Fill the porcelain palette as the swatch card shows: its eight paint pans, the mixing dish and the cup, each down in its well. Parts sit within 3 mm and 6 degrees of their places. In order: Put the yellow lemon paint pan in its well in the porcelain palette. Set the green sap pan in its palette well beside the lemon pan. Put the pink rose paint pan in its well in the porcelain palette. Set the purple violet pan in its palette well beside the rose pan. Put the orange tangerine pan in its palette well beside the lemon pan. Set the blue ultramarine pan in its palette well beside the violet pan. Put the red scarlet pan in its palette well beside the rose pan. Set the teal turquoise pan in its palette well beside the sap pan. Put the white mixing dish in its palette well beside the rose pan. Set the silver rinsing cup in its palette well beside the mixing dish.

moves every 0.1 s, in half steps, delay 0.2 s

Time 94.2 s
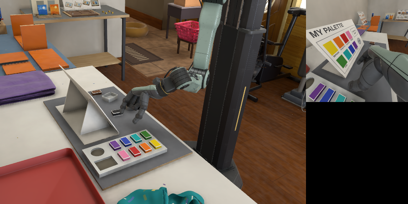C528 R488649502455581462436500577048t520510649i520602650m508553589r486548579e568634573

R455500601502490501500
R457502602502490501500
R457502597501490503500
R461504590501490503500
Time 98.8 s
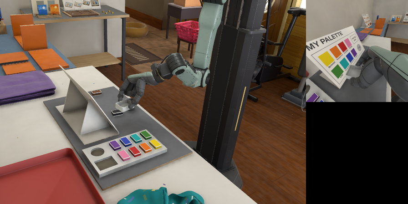C528 R485640507458581459430499572029t519523648i519589650m508554576r486552568e569635578

R513504395500506500500
R507508394499506497500
R500512397499506497500
R493516402498506499500
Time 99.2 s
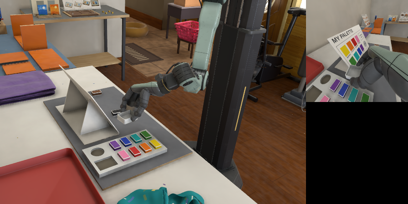C528 R489640483455581462434499576029t519523648i519589650m508554576r486552568e564630558

R486520410498506499500
R479522422500504500500
R473524433500504500500
R470526440498504499500
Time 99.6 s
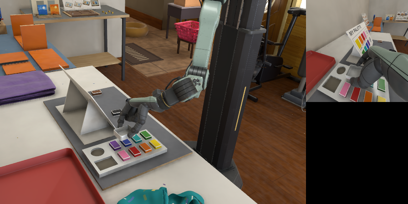C528 R488644461453581465439500579029t519523648i519589650m508554576r486552568e560620539

R467524448
R468526455498502499500
R469526462498504499500
R470522472
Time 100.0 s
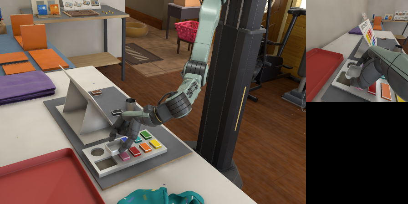C528 R482649448452581466442499581029t519523648i519589650m508554576r486552568e556609526

R477516480
R485510489
hold
R497500501
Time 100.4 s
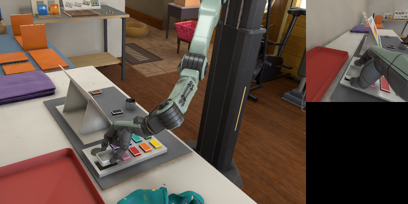C528 R476654441451581467444500583029t519523648i519589650m508554576r486552568e551599517

hold
hold
R500502500
R500504500
